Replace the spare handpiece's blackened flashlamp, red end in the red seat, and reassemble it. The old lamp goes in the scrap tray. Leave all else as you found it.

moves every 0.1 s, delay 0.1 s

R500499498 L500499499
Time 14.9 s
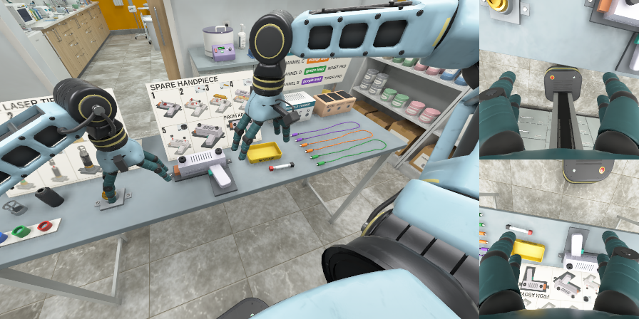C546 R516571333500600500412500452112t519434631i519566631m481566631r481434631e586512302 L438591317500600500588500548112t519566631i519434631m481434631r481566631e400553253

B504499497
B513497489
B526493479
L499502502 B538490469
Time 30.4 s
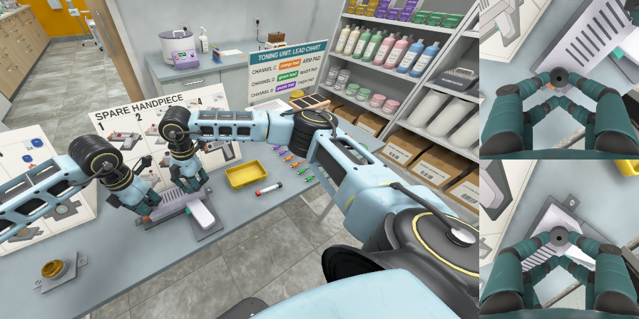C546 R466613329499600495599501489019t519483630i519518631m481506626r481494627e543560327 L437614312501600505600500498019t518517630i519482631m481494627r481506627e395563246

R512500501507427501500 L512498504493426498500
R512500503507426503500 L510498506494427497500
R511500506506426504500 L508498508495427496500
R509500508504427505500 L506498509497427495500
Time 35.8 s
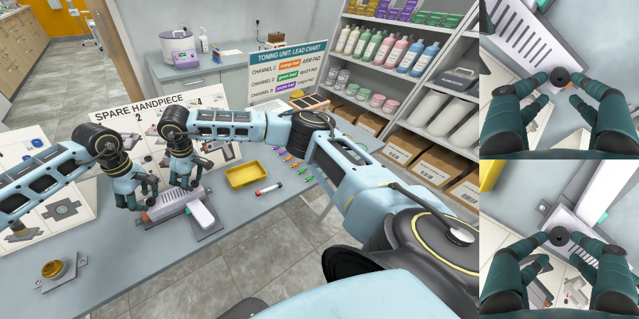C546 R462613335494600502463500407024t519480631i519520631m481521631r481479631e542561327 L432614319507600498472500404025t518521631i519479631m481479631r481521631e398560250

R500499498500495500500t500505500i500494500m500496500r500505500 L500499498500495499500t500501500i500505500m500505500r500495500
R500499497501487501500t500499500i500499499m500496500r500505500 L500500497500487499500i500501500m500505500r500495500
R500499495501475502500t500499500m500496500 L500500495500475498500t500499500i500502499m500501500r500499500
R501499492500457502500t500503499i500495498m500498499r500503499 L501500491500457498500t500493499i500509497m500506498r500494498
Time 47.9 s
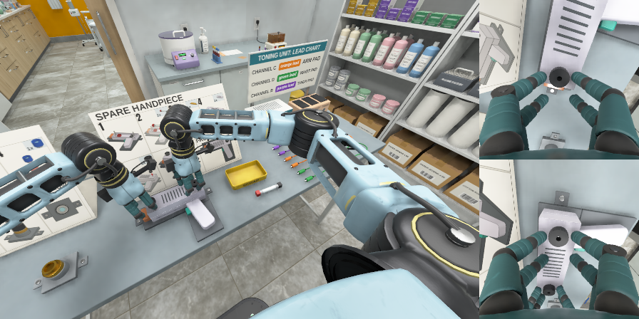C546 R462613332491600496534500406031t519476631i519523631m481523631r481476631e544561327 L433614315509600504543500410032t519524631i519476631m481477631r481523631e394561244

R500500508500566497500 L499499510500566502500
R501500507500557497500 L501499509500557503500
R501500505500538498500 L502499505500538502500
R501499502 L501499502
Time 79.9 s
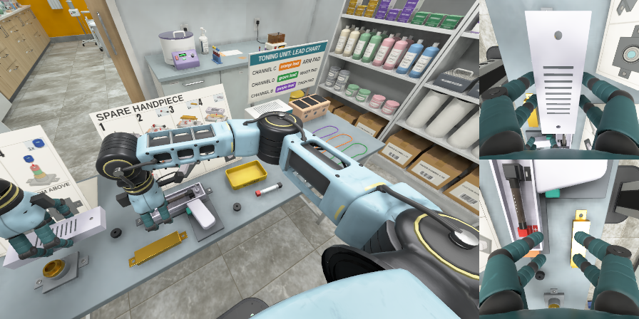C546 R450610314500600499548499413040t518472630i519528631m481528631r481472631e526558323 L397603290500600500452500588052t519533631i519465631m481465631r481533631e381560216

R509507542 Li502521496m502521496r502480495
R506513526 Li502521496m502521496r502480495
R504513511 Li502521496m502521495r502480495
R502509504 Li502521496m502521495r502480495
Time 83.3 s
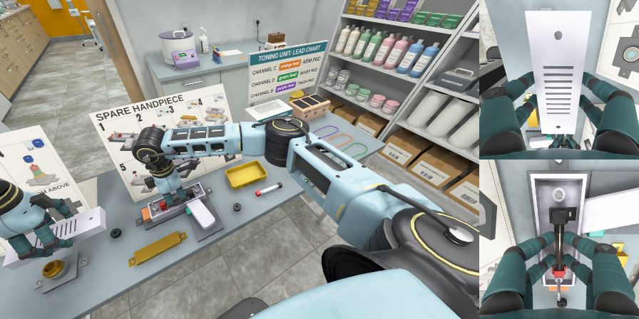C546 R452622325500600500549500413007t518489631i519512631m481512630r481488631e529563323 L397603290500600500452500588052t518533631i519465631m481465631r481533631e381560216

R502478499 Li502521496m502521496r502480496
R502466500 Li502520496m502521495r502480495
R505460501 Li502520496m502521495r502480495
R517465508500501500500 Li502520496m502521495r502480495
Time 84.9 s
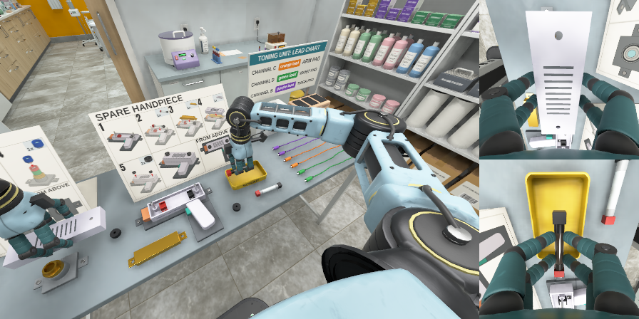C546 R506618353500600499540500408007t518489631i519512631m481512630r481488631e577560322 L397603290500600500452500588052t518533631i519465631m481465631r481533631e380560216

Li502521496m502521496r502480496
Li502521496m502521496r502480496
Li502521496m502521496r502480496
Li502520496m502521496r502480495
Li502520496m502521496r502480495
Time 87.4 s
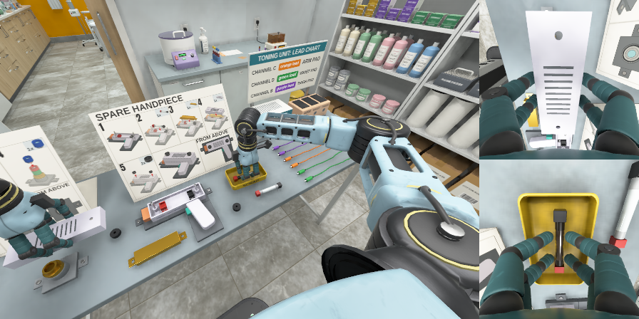C546 R509624354500600500540500408016t518484631i519516631m481516631r481484631e578562321 L397603290500600500452500588052t518533631i519465631m481465631r481533631e380560216

R510456492t500499500i500501500 Li501521496m501521496r501480496
R522466483m500501500 Li501521496m501521496r501480496
R533485475 Li501521496m501521496r501480495
R541508469 Lt501488498i501521496m501521496r501480495
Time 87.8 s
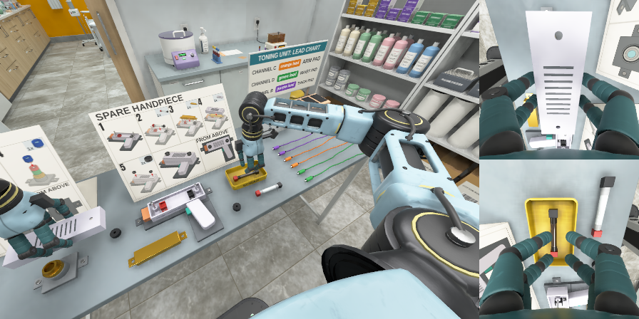C546 R514613350499600501540501408017t518483631i519517631m481516631r481483631e585557319 L397602290500600500452500588052t518533631i519465631m481465631r481533631e380560216

R543522468499501499500 Li501521496m501521496r501480495
R537526472 Li501521496m501521496r501480495
R527522480 Li501521496m501521496r501480495
R515514488499500500500 Li501521496m501521496r501480495
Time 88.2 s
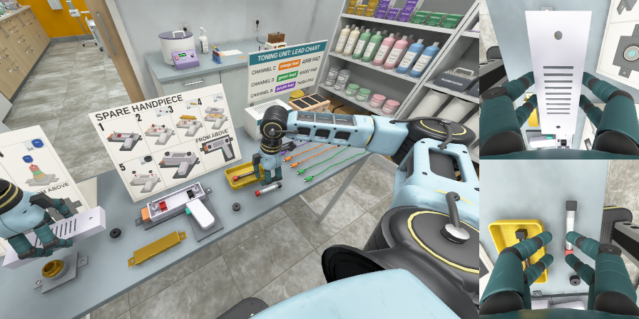C546 R526620340500600500539501408018t518483631i519517631m481517631r481483631e597557310 L397602290500600500452500588052t519533631i519465631m481465631r481533631e380560216

Li501521496m501521496r501480495
Li501521496m501521496r501480495
Li501521496m501521496r501480495
Li501521496m501521496r501480495
Li501521496m501521496r501480495
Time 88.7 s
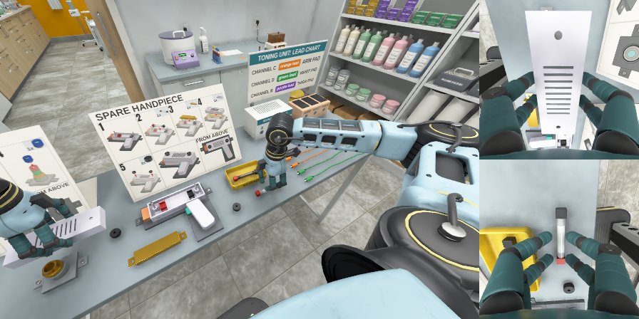C546 R528622339500600500539500408018t518483631i519517631m481517631r481483631e598557309 L397602290500600500452500588052t519533631i519465631m481465631r481533631e380560216

R501504498t500499500i500501500m500501500r500499500 Li501521496m501521496r501480495
R501513497 Li502521496m502521496r501480495
R502519496 Li502521496m502521496r502480495
R502520497 Li502521496m502521496r502480495
R501515498 Li502521496m502521496r502480495
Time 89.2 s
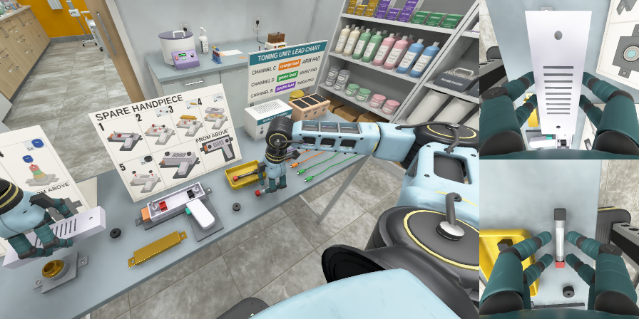C546 R528626339500600500539500408019t518483631i519518631m481517631r481483631e598558309 L397602290500600500452500588052t519533631i519465631m481465631r481533631e380560216

Li502521496m502521496r502480495
Li502521496m502521496r502480495
Li502521496m502521496r502480495
Li502521496m502521496r502480495
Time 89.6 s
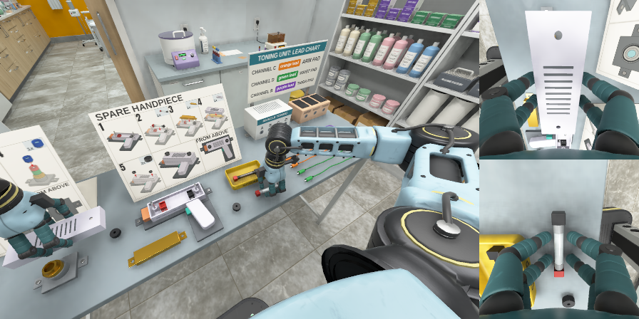C546 R529629338500600500539500408019t518482631i519518631m481517631r481483631e598559309 L397602290500600500452500588052t519533631i519465631m481465631r481533631e380560216

Li502521496m502521496r502480495
Rt500505500i500496500m500496500r500505500 Li502521496m502521496r502480495
Li502521496m502521496r502480495
Ri500496500 Li502521496m502521496r502480495
Rt500505500i500496500m500496500r500505500 Li502521496m502521496r502480495
Rt500505500i500496500m500496500r500505500 Li502521496m502521496r502480496
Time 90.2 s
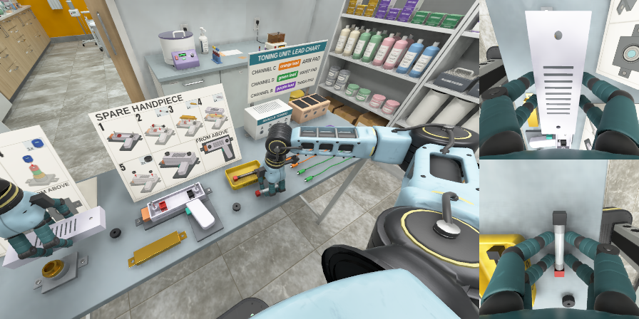C546 R529629338500600500539500408011t518487631i519514631m481514631r481487631e598559309 L397602290500600500452500588052t519533631i519465631m481465631r481533631e380560216

Rt500501500i500499500m500500501r500501500 Li502521496m502521496r502480496
Rt500503498i500493497m500494497r500506497 Li502521496m502521496r502480495
Rt500507496i500487494m500487494r500512494 Li502521496m502521496r502480495
Rt500510495i500483492m500483492r500516492 Li502521496m502521496r502480495
Rm500485493 Li502521496m502521496r502480495
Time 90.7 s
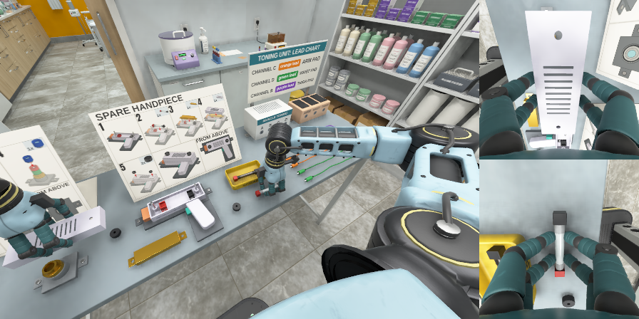C546 R529629338500600500539500408008t518489630i519513630m481513630r481489631e598559309 L397602290500600500452500588052t519533631i519465631m481465631r481533631e380560216

Li502521496m502521496r502480495
Li502521496m502521496r502480496
Li502521496m502521496r502480496
Li502521496m502521496r502480496
Lt499488498i502521496m502521496r502480495
R500494499 Li502521496m502521496r502480495
R500485499 Li502521496m502521496r502480495
R496478498 Li502521496m502521496r502480496
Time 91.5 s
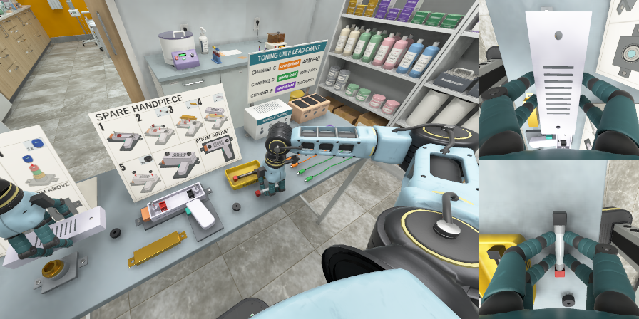C546 R528626338500600500539500408007t518489630i519513630m481512630r481489630e598558309 L397602290500600500452500588052t518533631i519465631m481465631r481533631e380560216

R490476497 Li502521496m502521496r502480496
R476477494 Li502521496m502521496r502480496
R458478492500499500500 Li502521496m502521496r502480496
R442480489500498500500e455502532 Li502521496m502521496r502480496
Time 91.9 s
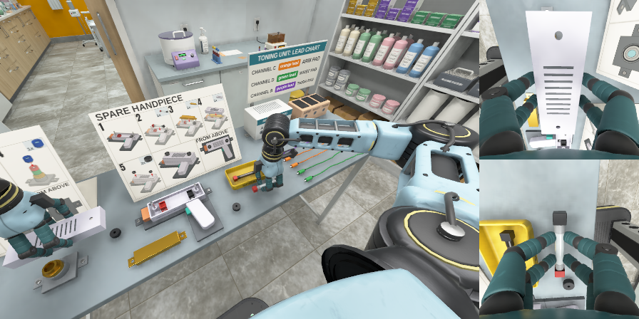C546 R522620337500600500540500408007t518489630i519513630m481512630r481489630e594558312 L397602290500600500452500588052t518533631i519465631m481465631r481533631e380560216

R431481487500497500500 Li502521496m502521496r502480496
R426482486500497500500 Li502521496m502521496r502480496
R424483485500496500500 Li502521496m502521496r502480496
R423485485 Li502521496m502521496r502480496
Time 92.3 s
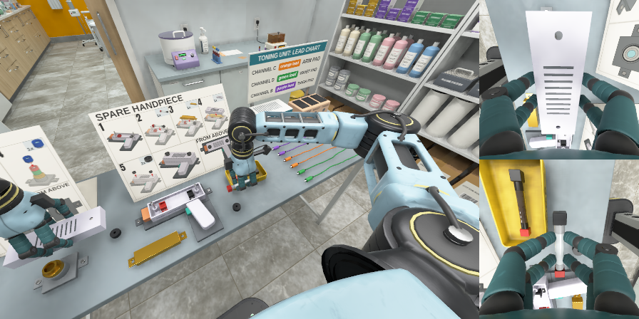C546 R498614333501600499543499410007t518489630i519513630m481512630r481489630e574559324 L397603290500600500452500588052t518533631i519465631m481465631r481533631e380560216

R423487485500497501500 Li502521496m502521496r502480496
R423489485501497501500 Li502521496m502521496r502480496
R423490485501496501500 Li502521496m502521496r502480496
R428493485 Li502521496m502521496r502480496
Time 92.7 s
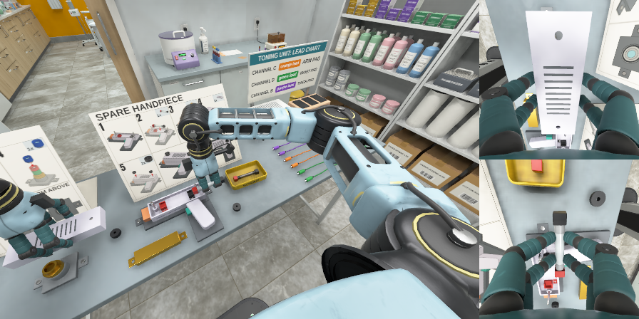C546 R472610329501600499546499411007t518489630i519513630m481512630r481489630e548559328 L397603290500600500452500588052t518533631i519465631m481465631r481533631e380560216

R436497487501497502500 Li502521496m502521496r502480496
R452504490 Li502521496m502521496r502480496
R470513494 Li502521496m502521496r502480496
R485520497 Li502521496m502521496r502480496
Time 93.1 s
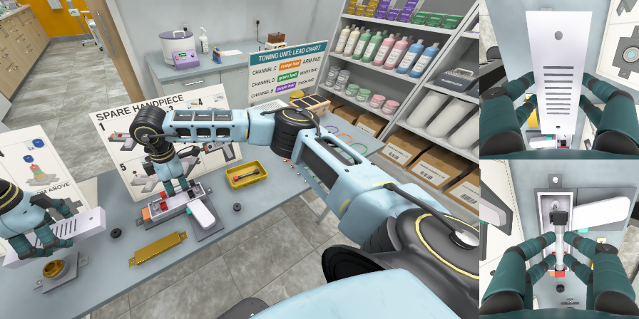C546 R453612326501600500549499413007t518489630i519513630m481512630r481489630e530559324 L397603290500600500452500588052t518533631i519465631m481465631r481533631e381560216

R496525500500500501500 Li502521496m502521496r502480496
R500522501 Li502521496m502521496r502480496
R502514500 Li502521496m502521496r502480496
Li502521496m502521496r502480496
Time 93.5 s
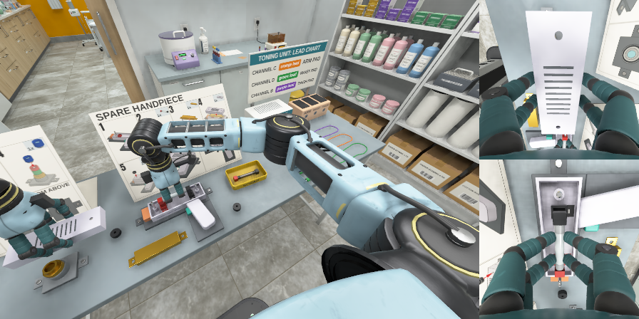C546 R452618326500600499549499413007t518489630i519513630m481512630r481489630e528562323 L397603290500600500452500588052t518533631i519465631m481465631r481533631e381560216

Li502521496m502521496r502480496
Li502521496m502521496r502480496
Li502521496m502521496r502480496
Li502521496m502521496r502480496
Li502521496m502521496r501480496
Li501521496m501521496r501480496
R502499500 Li501521496m501521496r501480496
Li501521496m501521496r501480496
Li501521496m501521496r501480496
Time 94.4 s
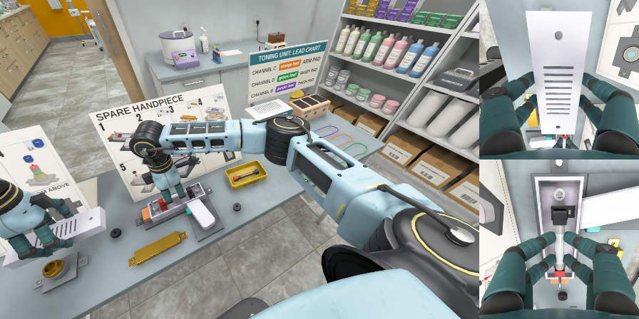C546 R452618326500600500549500413007t518489630i519513630m481512630r481489630e529562324 L397603290500600500452500588052t518533631i519465631m481465631r481533631e381560216

Li501521496m501521496r501480496
Li501521496m501521496r501480496
Li501521496m501521496r501480496
Li501521496m501521496r501480496
R502502499501500498500 Li501521496m501521496r501480496
R502504499502500495500 Li501521496m501521496r501480496
R502505499 Li501521496m501521496r501480496
R501505499502500497500 Li501521496m501521496r501480496
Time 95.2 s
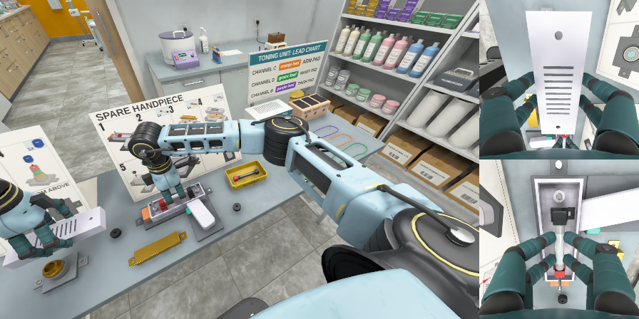C546 R452620326504600501549499413007t518489630i519513630m481512630r481489630e527562323 L397603290500600500452500588052t518533631i519465631m481465631r481533631e381560216

R500504499 Li501521496m501521496r501480496
Li501521496m501521496r501480496
R500503499499500502500 Li501521496m501521496r501480496
R501504499498500504500 Li501521496m501521496r501480496
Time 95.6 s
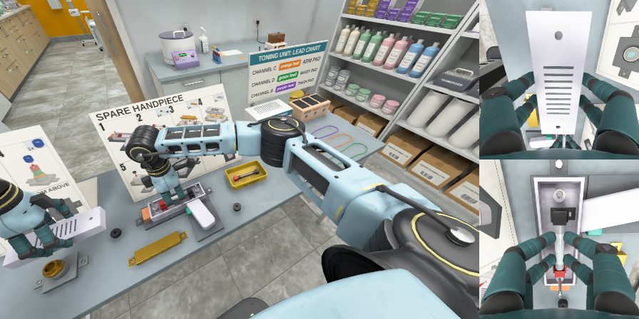C546 R452621326505600502549499413007t518489630i519513630m481512630r481489630e526562322 L397603290500600500452500588052t518533631i519465631m481465631r481533631e381560216

R502505500497500504500 Li501521496m501521496r501480496
R503504500498500504500
hold
hold
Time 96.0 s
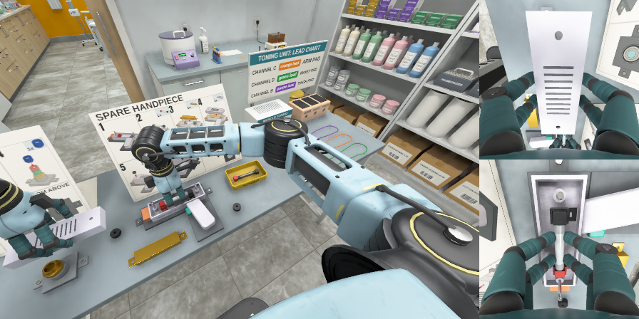C546 R452622326500600499549499413007t519489630i519513630m481512630r481489630e529564323 L397603290500600500452500588052t518533631i519465631m481465631r481533631e381560216

hold
Rt500506497i500488495m500488495r500511495
R501499500t500502500i500496499m500496499r500504499
R501497500t500499500i500501500m500501500r500499500
R501494500t500497500i500503500m500503500r500497500
R501485499t500497500i500504500m500503500r500497500
R502474499501500500500
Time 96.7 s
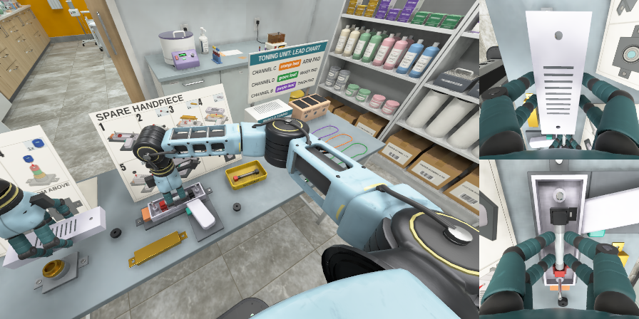C546 R452621326500600499549499413013t519486631i519515631m481515631r481486631e529563323 L397603290500600500452500588052t518533631i519465631m481465631r481533631e381560216

R502467497t500498500i500501500r500497500
R501466493t500498500i500501500m500501500
R498473478t500498500m500501500r500498500
R494483461m500501500
